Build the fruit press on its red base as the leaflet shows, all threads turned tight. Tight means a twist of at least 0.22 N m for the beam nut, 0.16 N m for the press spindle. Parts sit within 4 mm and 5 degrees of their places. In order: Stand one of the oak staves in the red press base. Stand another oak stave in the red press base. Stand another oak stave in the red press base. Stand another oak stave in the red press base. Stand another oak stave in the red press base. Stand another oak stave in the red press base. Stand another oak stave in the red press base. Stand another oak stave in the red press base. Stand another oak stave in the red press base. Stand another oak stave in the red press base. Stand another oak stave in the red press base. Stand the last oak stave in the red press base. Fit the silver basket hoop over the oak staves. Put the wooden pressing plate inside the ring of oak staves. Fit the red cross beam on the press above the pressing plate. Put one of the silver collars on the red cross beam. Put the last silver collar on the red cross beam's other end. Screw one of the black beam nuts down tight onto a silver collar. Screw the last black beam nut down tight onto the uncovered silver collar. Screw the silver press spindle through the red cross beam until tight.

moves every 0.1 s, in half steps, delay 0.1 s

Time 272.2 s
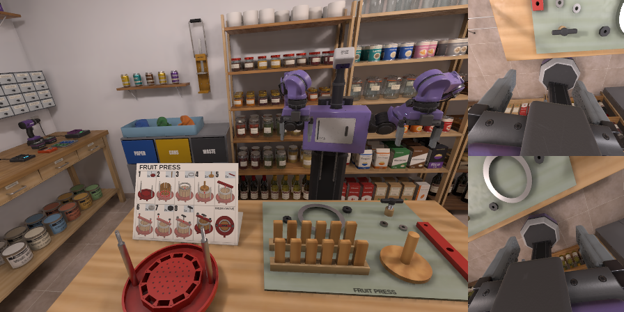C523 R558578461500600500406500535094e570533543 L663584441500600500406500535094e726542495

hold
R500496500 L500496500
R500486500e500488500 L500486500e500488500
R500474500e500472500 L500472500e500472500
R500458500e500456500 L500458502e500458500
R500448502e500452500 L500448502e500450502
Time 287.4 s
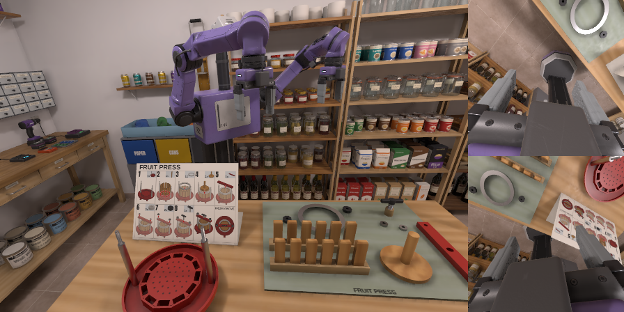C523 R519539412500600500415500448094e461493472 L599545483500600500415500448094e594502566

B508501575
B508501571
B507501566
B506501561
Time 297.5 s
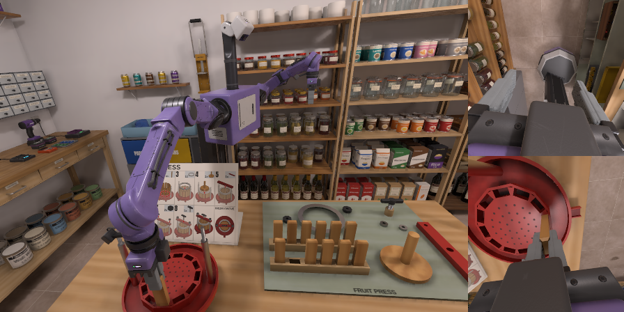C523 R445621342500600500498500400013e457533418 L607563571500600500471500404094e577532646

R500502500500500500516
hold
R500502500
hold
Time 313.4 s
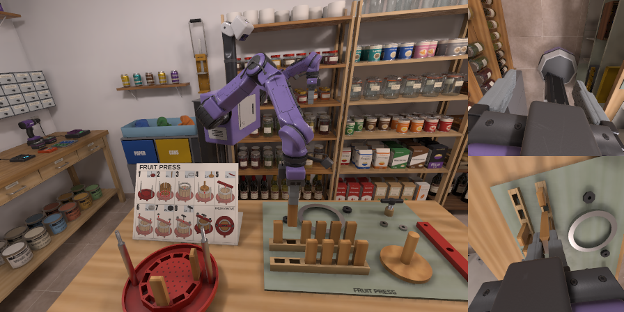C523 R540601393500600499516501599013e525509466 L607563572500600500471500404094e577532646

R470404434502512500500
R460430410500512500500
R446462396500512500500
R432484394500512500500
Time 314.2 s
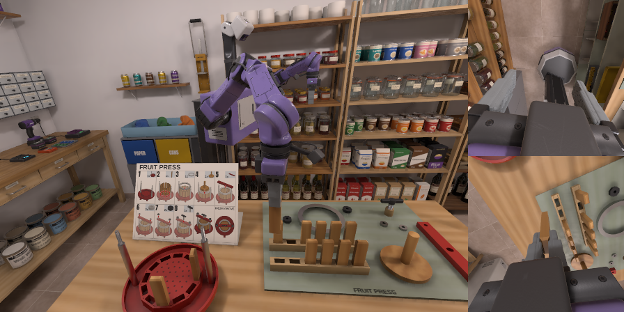C523 R518583363500600501531499595013e511508445 L607563571500600500471500404094e577532646

R378500458498510500500
R376500464498510500500
R374500470500510500500
R372500474500510502500
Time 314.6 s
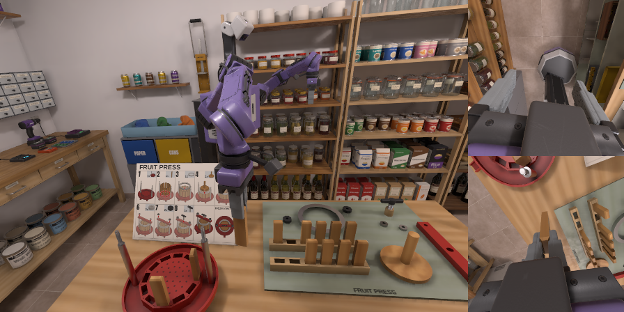C523 R495583355501600500537500593013e502509437 L607563571500600500471500404094e577532646

R372500478500510502500e446510468
R372498480500510502500e444512470
R370500482500510500500e438514470
R370500482498510500500
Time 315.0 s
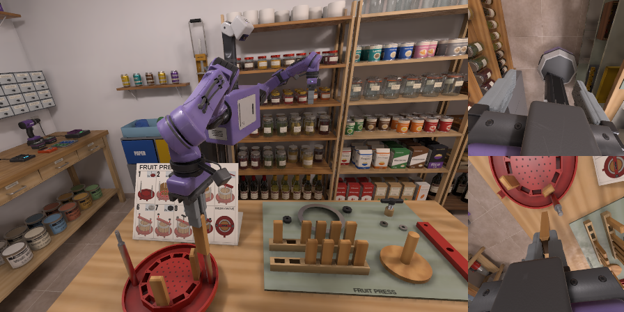C523 R471583350500600500543500590013e491510431 L607563571500600500471500404094e577532646

R370500482498510500500
R372500480500510502500
R382506482500510502500
R402518486
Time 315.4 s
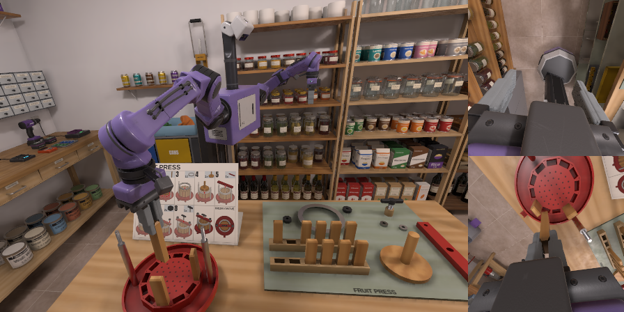C523 R447583347500600501549499587013e477514425 L607563571500600500471500404094e577532646

R434520490498504500500
R468514496
hold
hold
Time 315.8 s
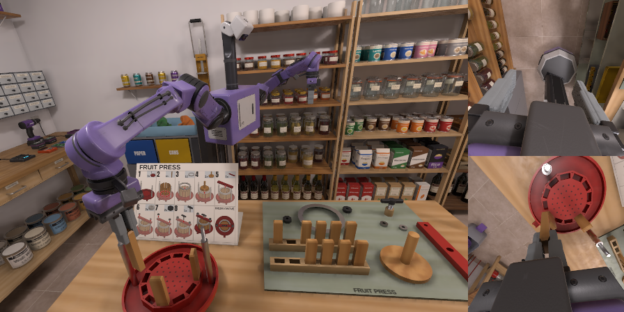C523 R435586345501600500551500586013e467519422 L607563571500600500471500404094e577532646

hold
hold
R500526498
R502556498
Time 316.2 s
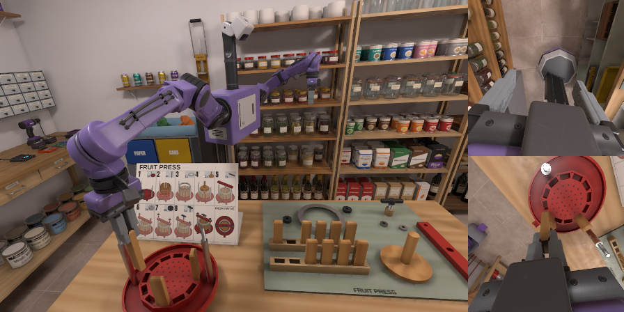C523 R436586345500600500551500586013e467519422 L607563572500600500471500404094e577532646

R502592498
R502608498
R500608500
R498596500500502500500e506550482
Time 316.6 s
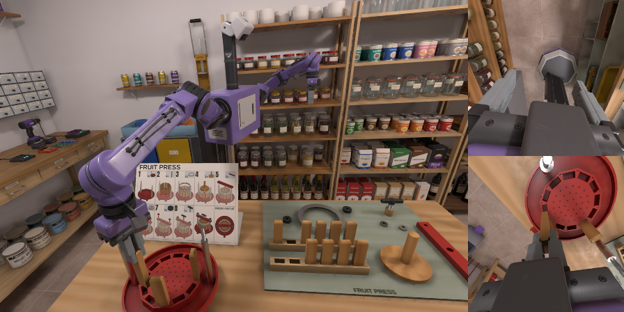C523 R436603344500600500551500586013e468525419 L607563571500600500471500404094e577532646

R498572500e502540486
R500554500
R502544500
R500540502
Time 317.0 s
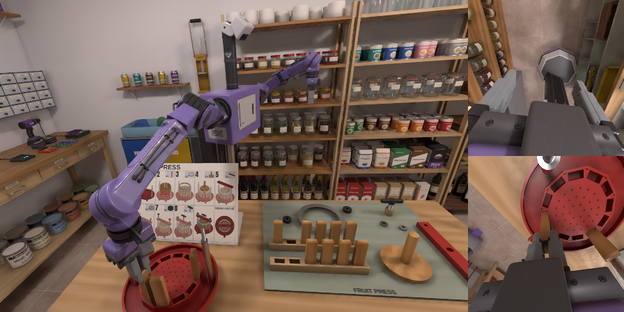C523 R436617344500600500552500585013e468532417 L607563571500600500471500404094e577532646

R500526500
hold
R500502500
hold
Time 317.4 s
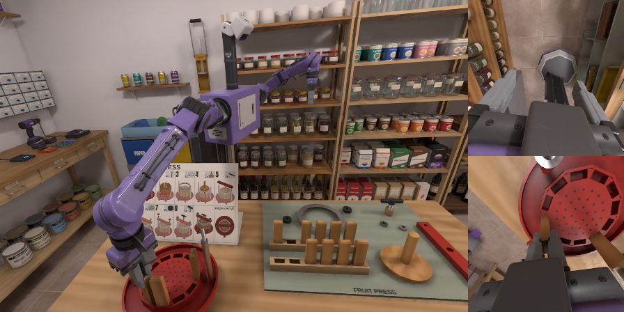C523 R436621344500600500552500585013e467535416 L607563571500600500471500404094e577532646

hold
R500500500500500500516
hold
hold
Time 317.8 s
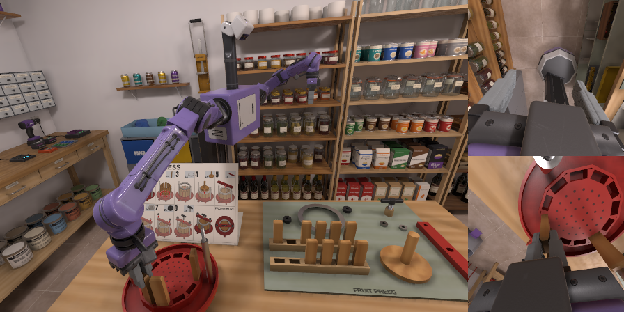C523 R436621345500600500552500585028e467535416 L607563571500600500471500404094e577532646

hold
R500496500
R500470500500498500500
R500444502500494500500
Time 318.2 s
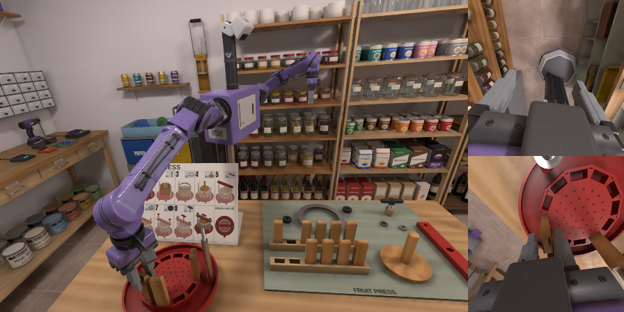C523 R436621345500600500552500585029e467535416 L607563571500600500471500404094e577532646

R506428508500482500503
R512430518502468500500
R522444532502458502500
R528462544500454502500
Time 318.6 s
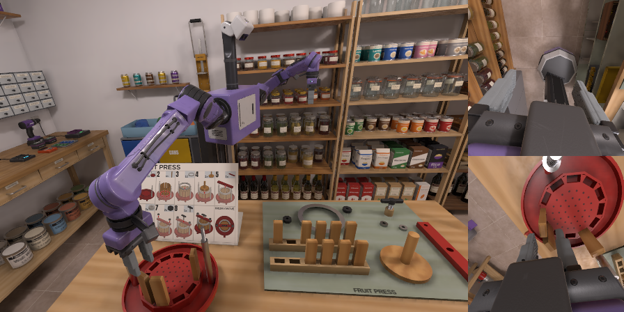C523 R437608346500600500539500592032e469527418 L607563571500600500471500404094e577532646

R538480556500454500500
R544494564502456500504
R554502566502456500500
R562508564502456500500
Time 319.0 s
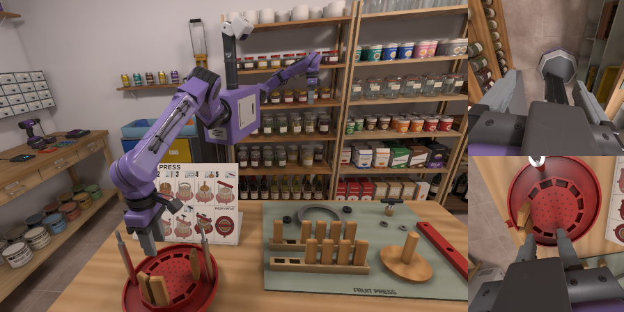C523 R444605357500600500511500599036e476515424 L607563571500600500471500404094e577532646

R570510558502456500500e546462538
R574512552502456500503e546470536
R578512546500454500500
R580512544500454498500
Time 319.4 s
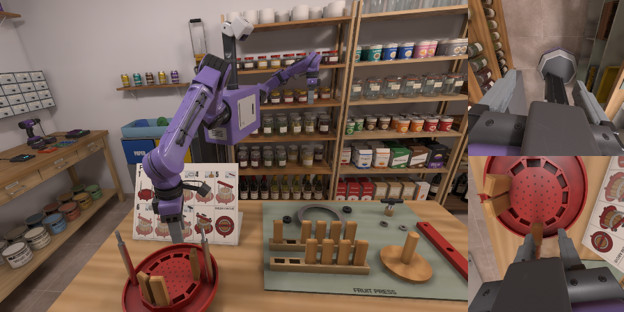C523 R457607368499600500482500598039e485507432 L607563571500600500471500404094e577532646

R582512542502456498500
R584512538502456500504
R584512536502456500500
R586512534500456500500
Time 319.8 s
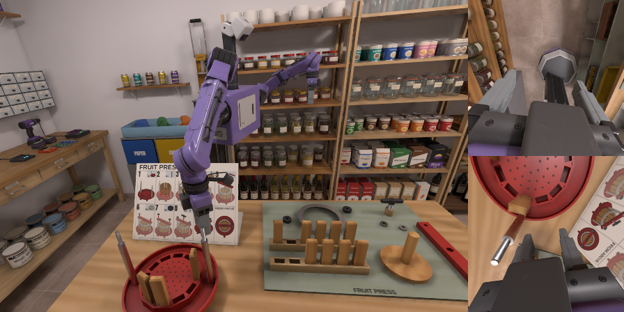C523 R472609375499600500454500589043e491502438 L607563572500600500471500404094e577532646

R588510532500456500500
R588510532500456500503
R588510530502456498500
R588512530502456498500
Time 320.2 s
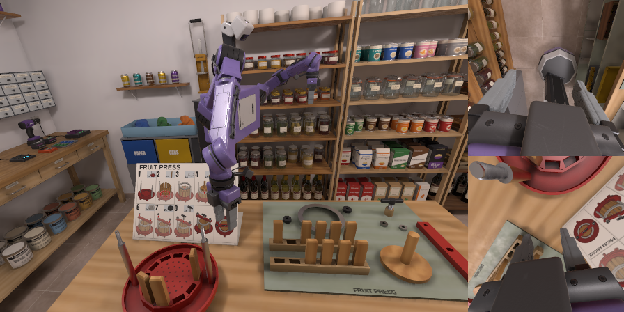C523 R489611382499600499431500572046e497500443 L607563571500600500471500404094e577532646

R590512528500456498500
R588512530500456500503
R590512530500456500500
R588512530502456500500
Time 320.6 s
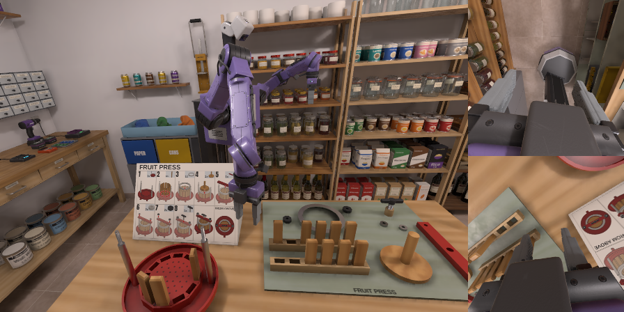C523 R505613387500600500413500549049e501500447 L607563571500600500471500404094e577532646

R590512530500456498500
R586512528500456498503
R576516524500462500500e530512512
R562520520500470500500e528516506
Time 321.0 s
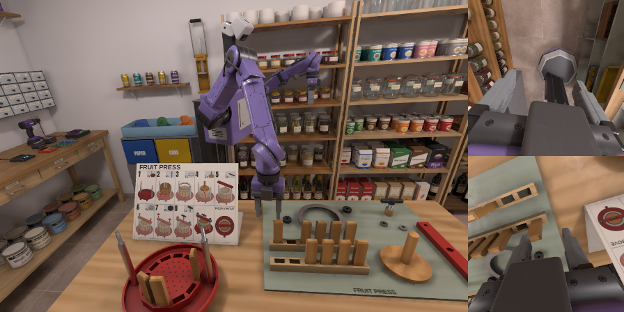C523 R522616393500600500403500522052e506501450 L607563571500600500471500404094e577532646

R538518514500482500500e518512502
R516508506500492498500e506504498
hold
hold
